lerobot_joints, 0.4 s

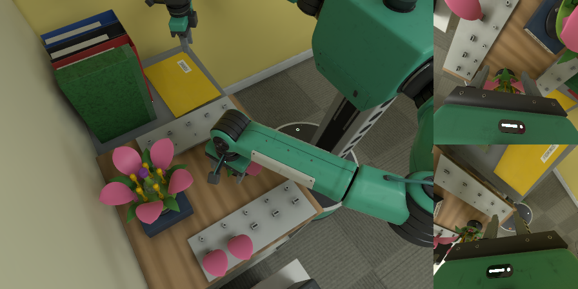R joints 106 63 -91 108 -74 102 86, 517 -340 1087, -8 4 -100, -63 -77 2, 34. L joints 105 25 -104 91 -78 81 -90, 622 84 1005, 3 0 -100, 44 -90 1, 73. Torso joints 610. Base. Camera 799 349 1716, -24 -43 -87, -87 50 -1
{"right_j1.pos": 106.0, "right_j2.pos": 62.8, "right_j3.pos": -90.7, "right_j4.pos": 108.0, "right_j5.pos": -73.9, "right_j6.pos": 101.7, "right_j7.pos": 86.5, "right_grip.pos": 31, "left_j1.pos": 105.1, "left_j2.pos": 25.5, "left_j3.pos": -104.3, "left_j4.pos": 91.4, "left_j5.pos": -78.2, "left_j6.pos": 81.4, "left_j7.pos": -90.3, "left_grip.pos": 66, "t1.pos": 609.7, "forward.pos": 0.0, "left.pos": 0.0, "turn_left.pos": 0.0}

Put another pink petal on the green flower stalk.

{"right_j1.pos": 106.0, "right_j2.pos": 62.8, "right_j3.pos": -90.7, "right_j4.pos": 108.0, "right_j5.pos": -73.9, "right_j6.pos": 101.7, "right_j7.pos": 86.4, "right_grip.pos": 31, "left_j1.pos": 105.0, "left_j2.pos": 32.5, "left_j3.pos": -109.4, "left_j4.pos": 87.2, "left_j5.pos": -77.5, "left_j6.pos": 79.5, "left_j7.pos": -59.5, "left_grip.pos": 66, "t1.pos": 610.0, "forward.pos": -0.1, "left.pos": 0.0, "turn_left.pos": 0.0}
